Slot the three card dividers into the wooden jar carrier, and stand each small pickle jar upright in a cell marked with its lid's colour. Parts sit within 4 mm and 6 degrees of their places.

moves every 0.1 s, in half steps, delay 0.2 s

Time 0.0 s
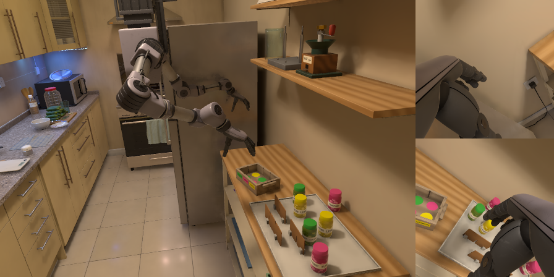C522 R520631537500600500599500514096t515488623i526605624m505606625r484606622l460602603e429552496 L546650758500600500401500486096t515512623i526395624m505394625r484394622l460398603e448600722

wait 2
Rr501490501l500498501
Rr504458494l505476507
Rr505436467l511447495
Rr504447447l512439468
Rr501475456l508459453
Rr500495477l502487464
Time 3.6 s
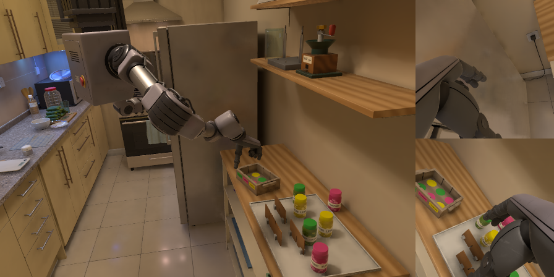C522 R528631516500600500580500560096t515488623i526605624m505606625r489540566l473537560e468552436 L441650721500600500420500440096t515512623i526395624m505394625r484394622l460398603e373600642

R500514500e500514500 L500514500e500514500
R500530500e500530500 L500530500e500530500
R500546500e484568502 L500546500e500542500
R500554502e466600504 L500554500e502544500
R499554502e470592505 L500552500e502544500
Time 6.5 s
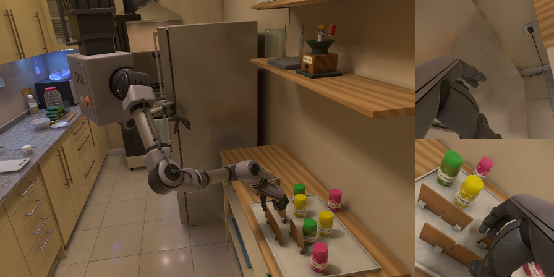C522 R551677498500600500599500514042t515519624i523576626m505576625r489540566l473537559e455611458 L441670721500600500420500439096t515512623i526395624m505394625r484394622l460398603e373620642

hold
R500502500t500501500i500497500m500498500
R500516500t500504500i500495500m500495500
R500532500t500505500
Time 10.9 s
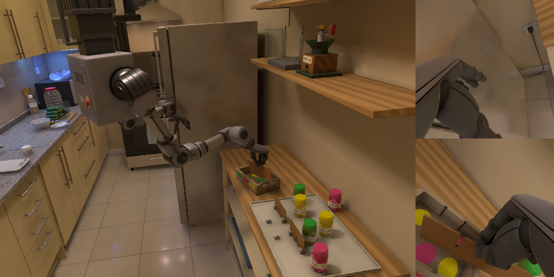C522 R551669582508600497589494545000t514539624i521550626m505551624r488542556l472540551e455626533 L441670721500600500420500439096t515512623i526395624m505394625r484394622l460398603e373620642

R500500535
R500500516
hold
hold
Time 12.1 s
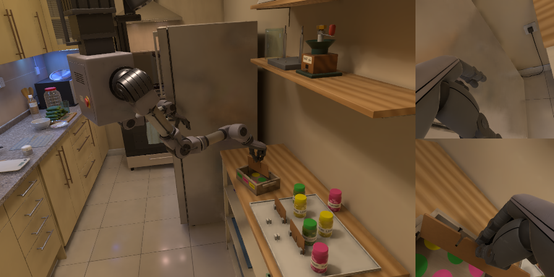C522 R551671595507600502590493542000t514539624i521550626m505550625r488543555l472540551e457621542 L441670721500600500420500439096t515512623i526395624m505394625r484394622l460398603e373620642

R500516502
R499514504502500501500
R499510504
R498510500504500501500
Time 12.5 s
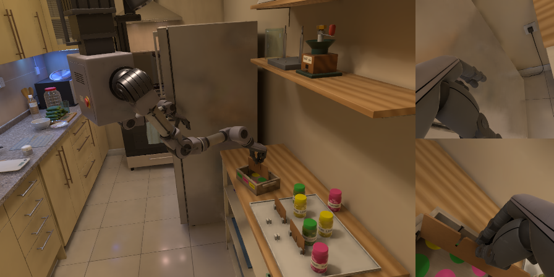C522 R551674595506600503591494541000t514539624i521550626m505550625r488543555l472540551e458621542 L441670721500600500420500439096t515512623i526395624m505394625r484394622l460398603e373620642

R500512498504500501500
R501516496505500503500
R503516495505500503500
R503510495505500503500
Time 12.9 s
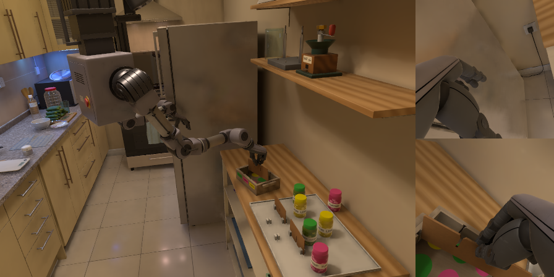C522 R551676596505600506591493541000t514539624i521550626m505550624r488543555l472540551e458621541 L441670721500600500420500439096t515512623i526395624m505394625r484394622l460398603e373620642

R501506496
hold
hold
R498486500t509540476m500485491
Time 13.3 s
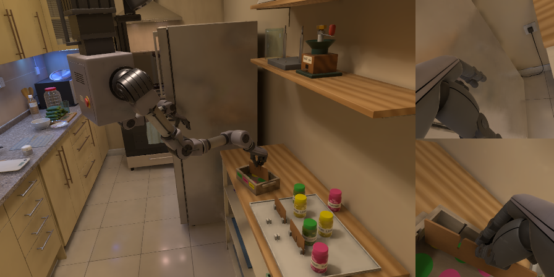C522 R552678595503600508591494541000t514539624i521550626m505550624r488543555l472540551e459621540 L441670721500600500420500439096t515512623i526395624m505394625r484394622l460398603e373620642

R498468500
R500456500
R500454500
R500460502
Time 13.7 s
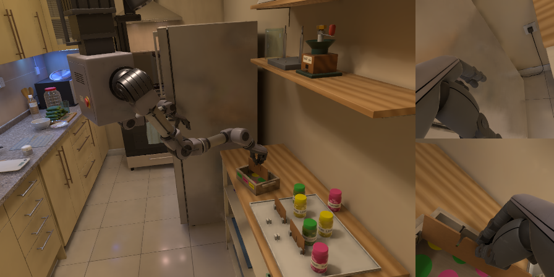C522 R551674595503600508591494540000t514539624i521550626m505550624r488543555l472540551e459622540 L441670721500600500420500439096t515512623i526395624m505394625r484394622l460398603e373620642

R500468502
hold
R500492500
hold
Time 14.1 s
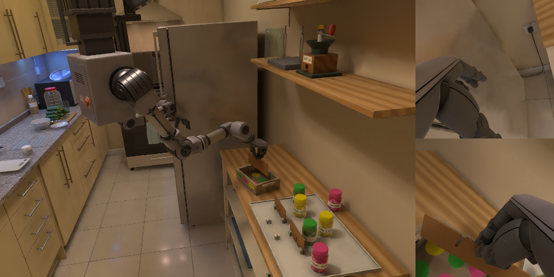C522 R551666595503600508591494540000t514539624i521550626m505550624r488543555l472540551e458622540 L441670721500600500420500439096t515512623i526395624m505394625r484394622l460398603e373620642

R500500500
hold
hold
R500510500
R498520500498498499500
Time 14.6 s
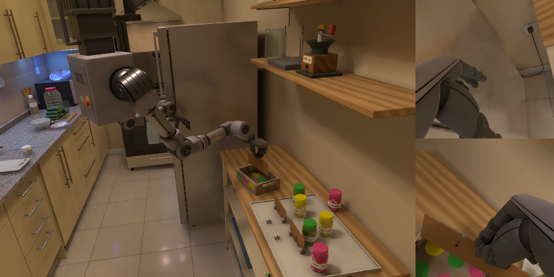C522 R551666595503600508591494541000t514539624i521550626m505550624r488543555l472540551e458622540 L441670721500600500420500439096t515512623i526395624m505394625r484394622l460398603e373620642

R498524500
R498522500500498500500
R500520500500498500500
R498520500
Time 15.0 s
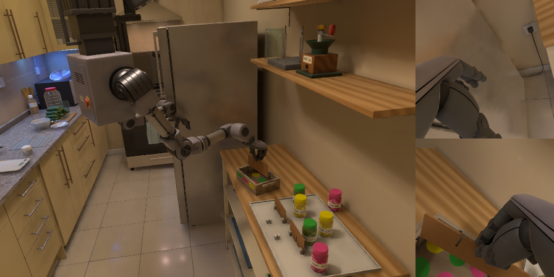C522 R551670595503600507591494541000t514539624i521550626m505550624r488543555l472540551e458622540 L441670721500600500420500439096t515512623i526395624m505394625r484394622l460398603e373620642

R499514502
R497510505
R500510502502500501500i498474486
R502512500505500503500
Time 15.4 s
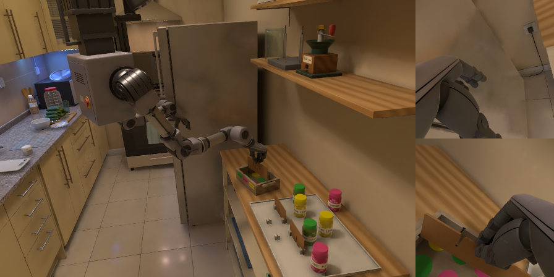C522 R551673595503600507590494542000t514539624i521550626m505550624r488543555l472540551e458622540 L441670721500600500420500439096t515512623i526395624m505394625r484394622l460398603e373620642

R502514493507500502500
R502516493507500502500
R501512496
hold
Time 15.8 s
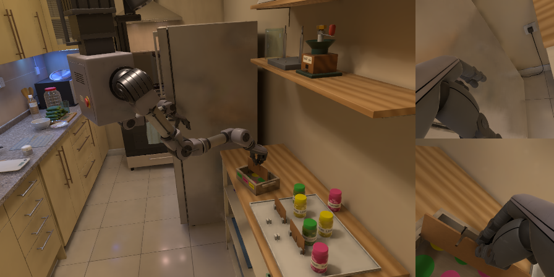C522 R551676595502599511591494542000t514539624i521550626m505550624r488543555l472540551e459622539 L441670721500600500420500439096t515512623i526395624m505394625r484394622l460398603e373620642

R500500500
hold
R500502500
R500514500
R500526500502500500500
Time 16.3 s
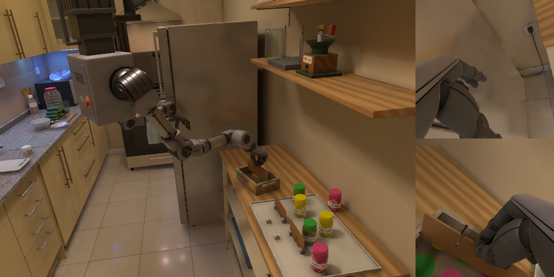C522 R551677595501599512591494542000t514539624i521550626m505550624r488543555l472540551e459622538 L441670721500600500420500439096t515512623i526395624m505394625r484394622l460398603e373620642

R500534498
R500536498
R500530500
R500522500
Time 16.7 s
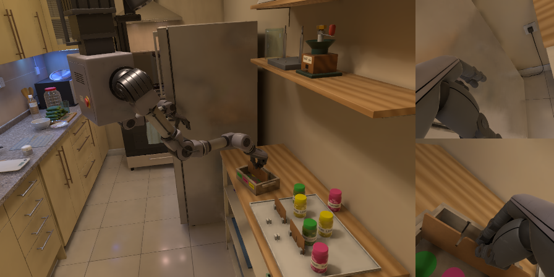C522 R551681595501599513591494542000t514539624i521550626m505550624r488543555l472540551e460622538 L441670721500600500420500439096t515512623i526395624m505394625r484394622l460398603e373620642

R500512500
hold
hold
R500502498t507531484i498480490m500489494
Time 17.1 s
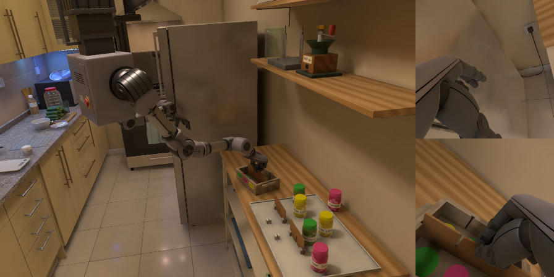C522 R551686595501599513591493542000t515539624i521550626m505550624r488543555l472540551e461621539 L441670721500600500420500439096t515512623i526395624m505394625r484394622l460398603e373620642

R500500498t502511496i499493497m500496498
Rt500499500i500501500m500501500
R500500500
hold
Rt500500499i500501500m500501500
Rt500498500i500502500m500503500
Rt500494500i501509500m500508500r500499503l500499502
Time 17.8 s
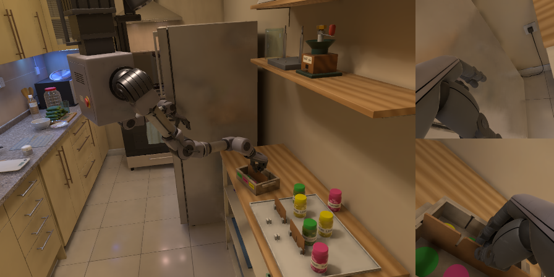C522 R551686595501599513591494542001t514536624i521552626m505552625r488543555l472540551e461621539 L441670721500600500420500439096t515512623i526395624m505394625r484394622l460398603e373620642

Rt501492500i501510499m500509500r500497506l500498505
Rt501495500i501508499r500497507l501498506
Rt501499500r500498506l500499505
Rt500502500i500501500r500500505l500500504
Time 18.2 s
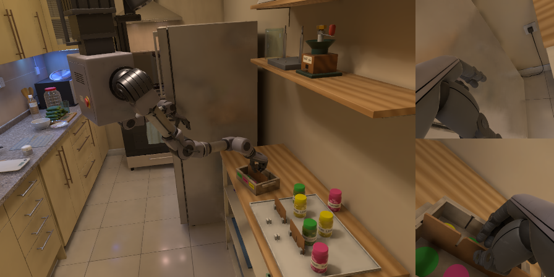C522 R551686595501599513591493542015t515530624i522560625m505560625r488541559l473538554e461621539 L441670721500600500420500439096t515512623i526395624m505394625r484394622l460398603e373620642

Rt500500501i500502500m500502500l500500502
R500486498t500496500i500505500m500505500
R501468496t500492500i501508500m500509500r500500501
R505460476t500490500i501510501m500510501
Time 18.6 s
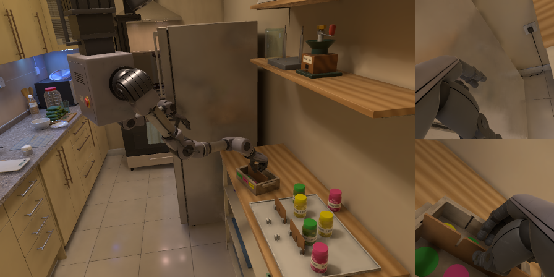C522 R551685595501599513591494542018t515530624i522563625m505563625r489540565l473538559e461621539 L441670721500600500420500439096t515512623i526395624m505394625r484394622l460398603e373620642

R510466448
R515478416500502500500i500504500m500504500
R517488399498504500500
R517494391496506501500
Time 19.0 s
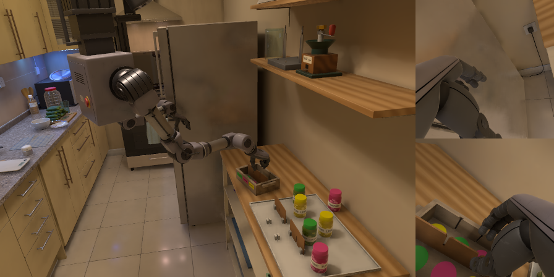C522 R553678588501599513591493542038t515521624i523573626m505573626r489540566l473538559e459624534 L441670721500600500420500439096t515512623i526395624m505394625r484394622l460398603e373620642

R519494391497508503500
R520494388497508503500
R519494391496508501500
R519494391496510501500
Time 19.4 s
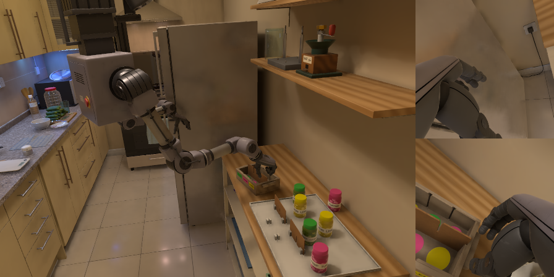C522 R556677565501599511593495537039t515520624i523574625m505574625r489540566l473538559e460627518 L441670721500600500420500439096t515512623i526395624m505394625r484394622l460398603e373620642

R519494391496510501500
R519494392496510501500
R518494389496510501500
R518494389496510501500
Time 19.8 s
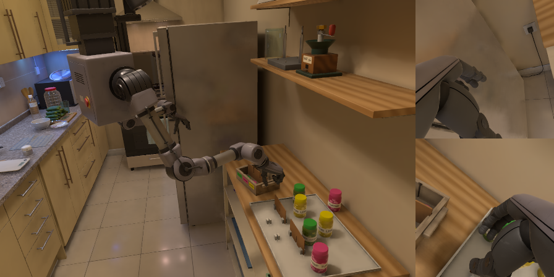C522 R560675542501600508595496531039t515520624i523574625m505574625r489540566l473538559e462626499 L441670721500600500420500439096t515512623i526395624m505394625r484394622l460398603e373620642

R519494391496508501500
R519494392496508501500
R519494391494510501500
R518494389494510501500
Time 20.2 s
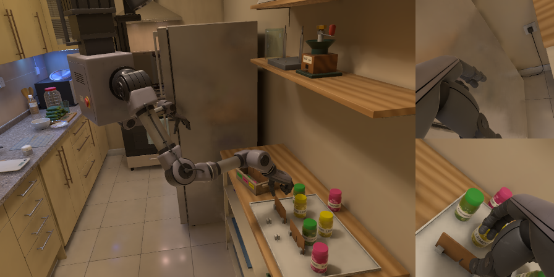C522 R564674519501600506597498525039t515520624i523574625m505574625r489540566l473538559e464621481 L441670721500600500420500440096t515512623i526395624m505394625r484394622l460398603e373620642

R518494389496510501500
R518494389496510501500
R519494392496508501500
R520496394496506501500
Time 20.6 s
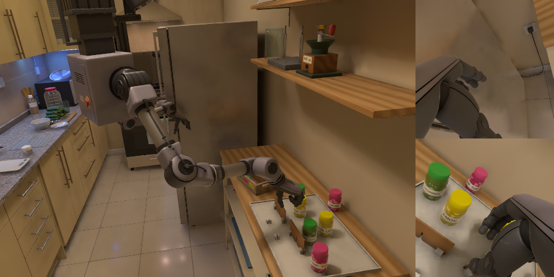C522 R567673496500600502598499518039t515520624i523574625m505574625r489540566l473538559e467612465 L441670721500600500420500440096t515512623i526395624m505394625r484394622l460398603e373620642

R518498397498504499500
R515506410498504499500
R512516429
R509522453
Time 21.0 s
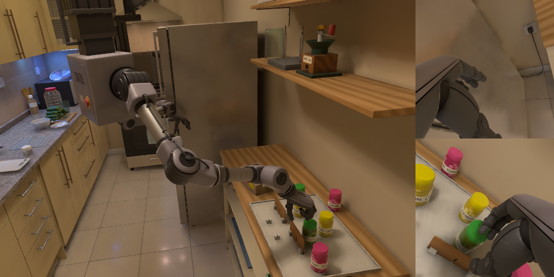C522 R571672474500600500599500514039t515520624i523574625m505574625r489540566l473538559e470602456 L441670721500600500420500440096t515512623i526395624m505394625r484394622l460398603e373620642

R504524472500500500500
R500520490
hold
hold
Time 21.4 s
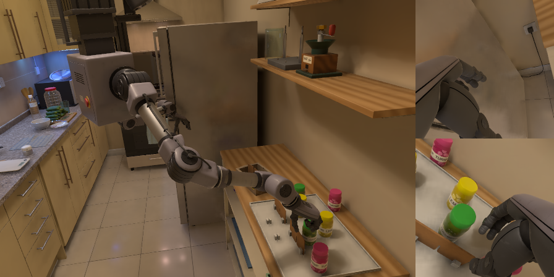C522 R572677465500600500599500514039t515520624i523574625m505574625r489540566l473538559e472601456 L441670721500600500420500439096t515512623i526395624m505394625r484394622l460398603e373620642

R502500500
hold
Rt500502500
R500510500t500505500i500497500m500497500
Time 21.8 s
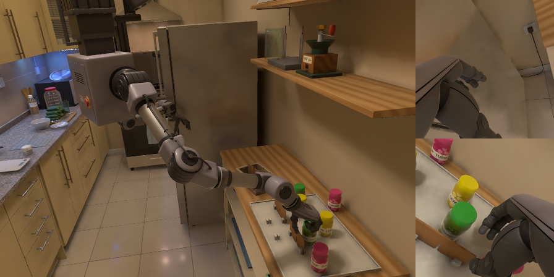C522 R573677465500600500599500514039t515520624i523574625m505574625r489540566l473538559e472601457 L441670721500600500420500439096t515512623i526395624m505394625r484394622l460398603e373620642

R500526500t500506500i500495500m500495500
R500538500t500505500
R500546500t500505500i500496500m500495500
R500542500t500504500i500496500m500495500
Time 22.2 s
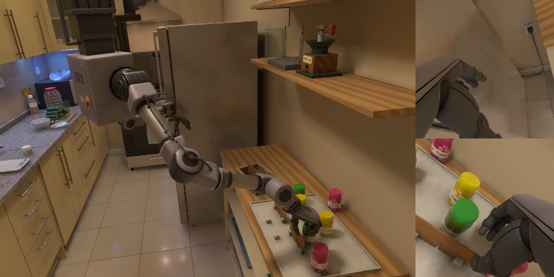C522 R573681465500600500599500514031t515524624i523571625m505571625r489540566l473538559e472603459 L441670721500600500420500439096t515512623i526395624m505394625r484394622l460398603e373620642

R500532500t500504500i500496500
R500520500t500504500i500496500m500495500
R500508500t500504500i500495500m500495500
Rt500504500i500495500m500495500
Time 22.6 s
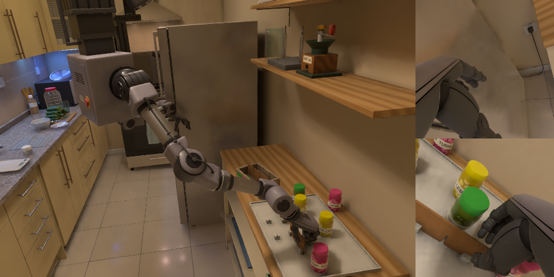C522 R572689465500600500599500514021t515529624i522566625m505565625r489540566l473538559e474607466 L441670721500600500420500439096t515512623i526395624m505394625r484394622l460398603e373620642

Rt500504500i500495500m500495500
Rt500504500i500495500m500495500
Rt500505500i500495500m500495500
Rt500505500i500495500m500495500
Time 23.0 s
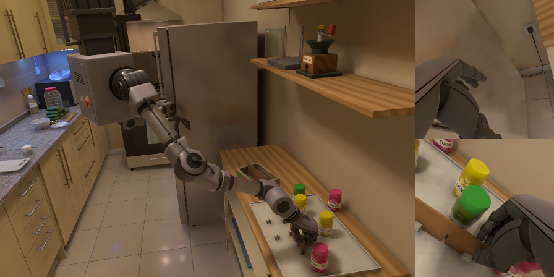C522 R572689465500600500599500514011t515534624i522560625m505559625r489540566l473538559e475607467 L441670721500600500420500439096t515512623i526395624m505394625r484394622l460398603e373620642

Rt500505500i500495500m500495500
Rt500505500i500495500m500495500
Rt501508497i500496498m500496498
Rt503524489i499489495m500490494r500500498l500500498
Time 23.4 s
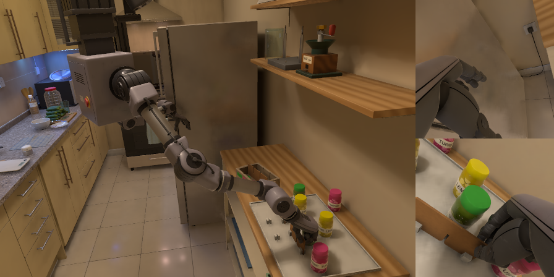C522 R572689465500600500599500514001t515538625i521555626m505554626r489540566l473538559e475607467 L441670721500600500420500439096t515512623i526395624m505394625r484394622l460398603e373620642

Rt505538478i499483490m500483488r500500497
Rt506539476i498481490m500481488l500500497
R502492500i498480490m500480488r500500497
R500480500r500500497l500500498
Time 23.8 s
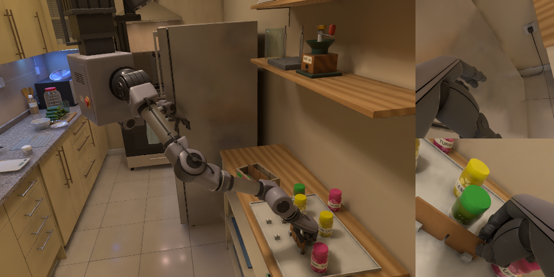C522 R572689465500600500599500514000t515541624i521553625m505553625r489540564l473538557e475607467 L441670721500600500420500439096t515512623i526395624m505394625r484394622l460398603e373620642

R500470500t507537478l500500498
R500468500r500500497l500500498
R494462510
R484456528r500501497l500501498
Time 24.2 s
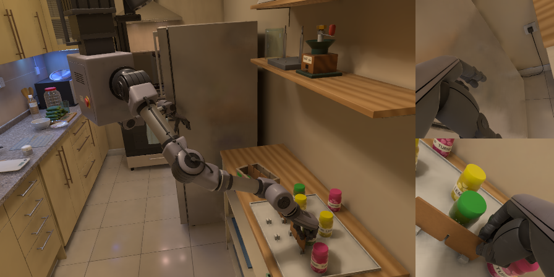C522 R573685465500600500599500514000t515542623i521553625m505553625r489540560l473538555e473606464 L441670721500600500420500439096t515512623i526395624m505394625r484394622l460398603e373620642

R468458555500492500500
R455470577502484500500
R447478589502476500500r500501499l500501498
R449482588502470500500
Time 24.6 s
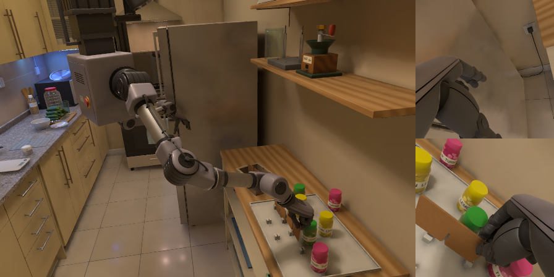C522 R568676473501600500598500517000t515542623i521554625m505553625r488541557l473539553e469603456 L441670721500600500420500440096t515512623i526395624m505394625r484394622l460398603e373620642

R454482583501464498500
R458484574501460498500r500501499l500501499
R461484567501460498500
R461484567501460498500
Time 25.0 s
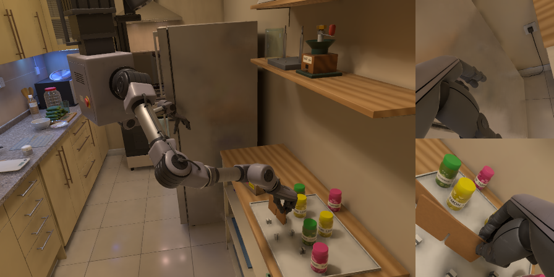C522 R558673491502600500592498538000t515542623i521554625m505553625r488542557l472540551e463601451 L441670721500600500420500439096t515512623i526395624m505394625r484394622l460398603e373620642

R463484567501462498500
R463484569502462500500
R463486567502462500500
R463484567501462498500
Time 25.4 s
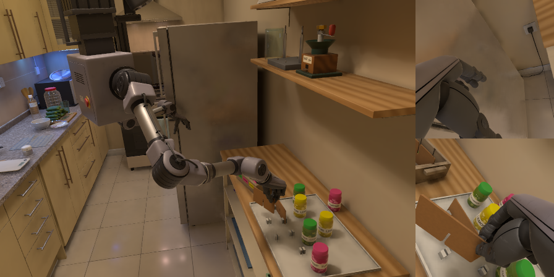C522 R550669505504600501578496562000t515542623i521554625m505553625r488543556l472540550e462601449 L441670721500600500420500439096t515512623i526395624m505394625r484394622l460398603e373620642

R461486567500462498500
R463484567500460498500
R463484569501460498500
R462484565501462498500
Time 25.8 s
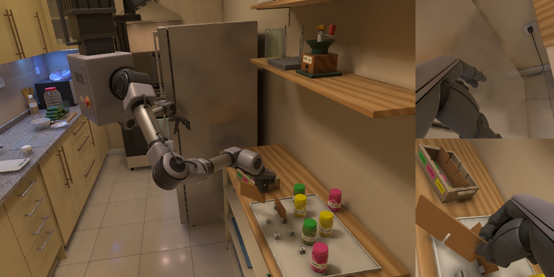C522 R542666519505600502558495581000t515542623i521554625m505553625r488543556l472540550e461603451 L441670721500600500420500439096t515512623i526395624m505394625r484394622l460398603e373620642

R463484567502464500500
R465484566500464500500
R463486567500462498500
R461486567501460498500
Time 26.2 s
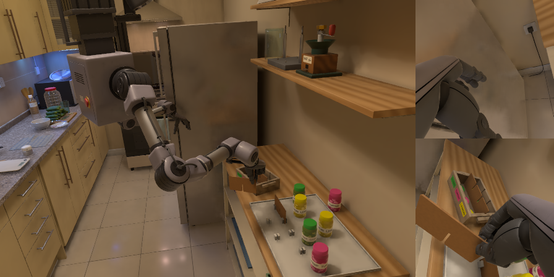C522 R535663532506600504534494594000t515542623i521554625m505553625r488543556l472540550e461609457 L441670721500600500420500439096t515512623i526395624m505394625r484394622l460398603e373620642

R462486565501462498500
R463484567500462498500
R463484567500462498500
R463484567500462500500
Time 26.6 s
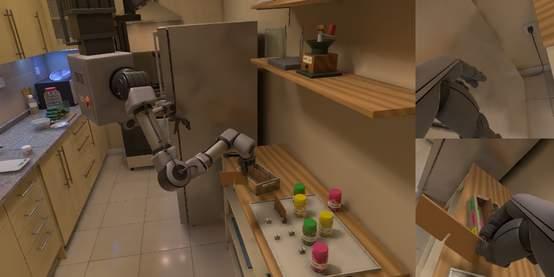C522 R527660546507600506507493600000t515542623i521554625m505553625r488543556l472540550e460617469 L441670721500600500420500439096t515512623i526395624m505394625r484394622l460398603e373620642

R463484567500462500500
R463484567501464498500
R461484569501464498500
R459484576500462498500
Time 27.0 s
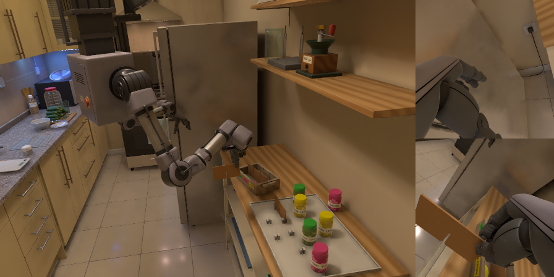C522 R519657560506600508480494598000t515542623i521554625m505553625r488543556l472540550e460624485 L441670721500600500420500439096t515512623i526395624m505394625r484394622l460398603e373620642

R456482583500466498500
R451480588500472498500
R453482579500480500500
R461484567500488500500
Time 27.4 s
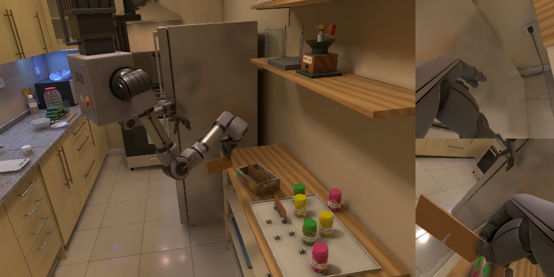C522 R510653576506599510456494589000t515542623i521554625m505553625r488543556l472540550e457629507 L441670721500600500420500439096t515512623i526395624m505394625r484394622l460398603e373620642

R471488550500494500500
R479492534i498478489m500480487
R489494521
hold
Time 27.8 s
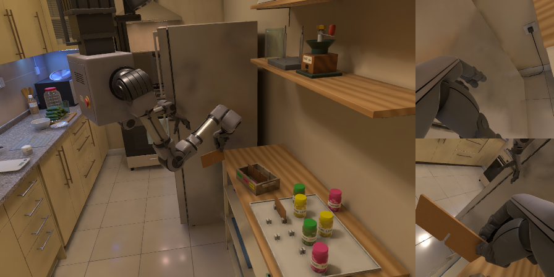C522 R503650589505599510449494586000t515542623i521554625m505553625r488543556l472540550e450629527 L441670721500600500420500439096t515512623i526395624m505394625r484394622l460398603e373620642

hold
hold
B504500499
B514498497
B527496494
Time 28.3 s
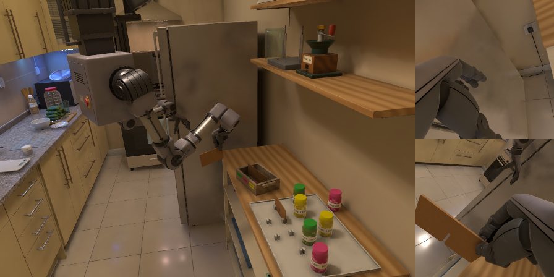C522 R502650591505599510449494586000t515542623i521554625m505553625r488543556l472540550e449628531 L441670721500600500420500439096t515512623i526395624m505394625r484394622l460398603e373620642

B540494491
B551492489
B559491488
B563490487
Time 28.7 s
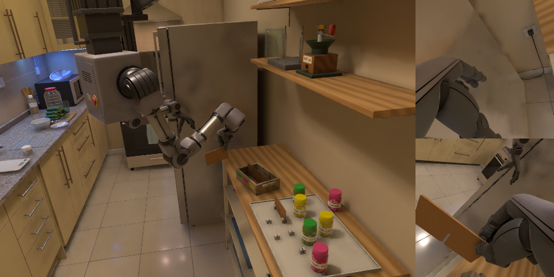C522 R511650594505599510450494586000t515542623i521554625m505553625r488543556l472540550e457628534 L451670725500600500419500441096t515512623i526395624m505394625r484394622l460398603e383620647

R500500500498500500500 B565489486
B562490486
B558491487
B550492489
